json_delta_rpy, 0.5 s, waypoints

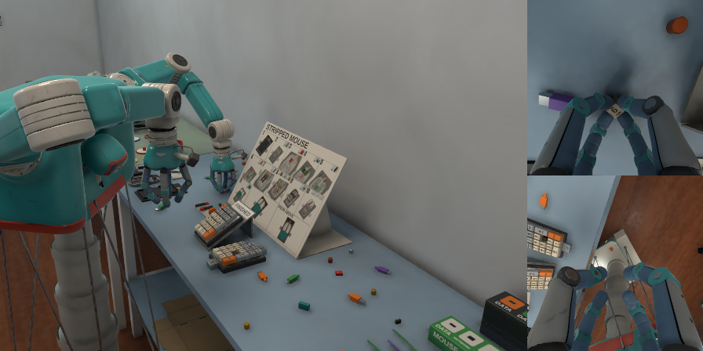R 336 -185 262, 1 -1 -100, -97 -24 -1, 29, tips 0 -21 123, 22 0 123, 0 21 123, -21 0 123. L 324 449 15, 1 0 -100, 100 -10 1, 12, tips 0 13 123, 13 0 123, 0 -12 123, -13 0 123. Base. Camera 660 -1132 702, -11 92 -37, 99 12 1

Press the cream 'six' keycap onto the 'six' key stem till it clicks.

{"right": {"position": {"x": 0.1, "y": -0.1, "z": 0.0}, "thumb": {"thumb_x": 0.0, "thumb_y": 0.5, "thumb_z": 0.0}, "index": {"index_x": -0.3, "index_y": 0.0, "index_z": -0.1}, "middle": {"middle_x": 0.0, "middle_y": 0.7, "middle_z": -0.4}, "ring": {"ring_x": 0.1, "ring_y": 0.0, "ring_z": 0.0}}, "left": {"position": {"x": -0.7, "y": -1.8, "z": 18.8}, "rotation": {"roll": 0.0, "pitch": 0.0, "yaw": -0.2}, "grip": 0.00, "thumb": {"thumb_x": 0.0, "thumb_y": -7.8, "thumb_z": -3.2}, "index": {"index_x": -12.1, "index_y": 0.0, "index_z": -5.5}, "middle": {"middle_x": 0.0, "middle_y": 10.1, "middle_z": -5.0}, "ring": {"ring_x": 12.1, "ring_y": 0.0, "ring_z": -5.5}}}
